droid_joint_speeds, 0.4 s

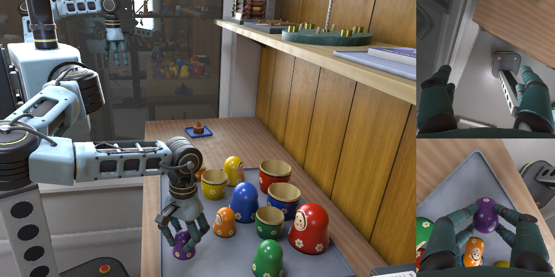R joints 97 136 -109 126 77 -81 -125, 186 -519 71, 0 0 -100, -45 90 0, 22, tips 19 -19 130, 19 19 130, -19 20 130, -19 -20 130. L joints -1 118 23 116 125 -95 124, 362 326 337, 0 0 -100, 0 -100 0, 112, tips 19 66 131, 19 -66 131, -19 -66 131, -19 66 131. Torso joints 707. Base. Camera -102 -1002 588, 53 74 -41, 82 -58 2

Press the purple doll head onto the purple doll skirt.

[0.10, -0.39, 0.11, 0.42, 0.10, -0.26, 0.78, 0.94, 0.000, 0.000, 0.000, 0.000, 0.000, 0.000, 0.000, 0.000, 0.000, 0.000, 0.000, 0.000, 0.00, 0.00, 0.00, 0.00, 0.00, 0.00, 0.00, 0.00, 0.000, 0.000, 0.000, 0.000, 0.000, 0.000, 0.000, 0.000, 0.000, 0.000, 0.000, 0.000, -0.001, 0.000, 0.000, 0.000]
